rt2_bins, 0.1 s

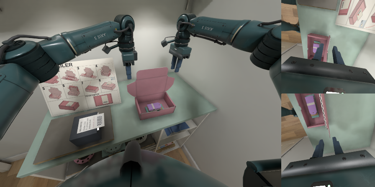R 588 -234 237, -4 -1 -100, 97 24 -4, 30. L 539 27 236, -4 1 -100, 99 16 -4, 30. Base. Camera 113 -5 495, 73 -5 -68, -7 -100 0

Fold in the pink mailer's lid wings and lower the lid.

0 128 128 128 128 128 128 186 129 127 128 128 128 128 185 128 128 128
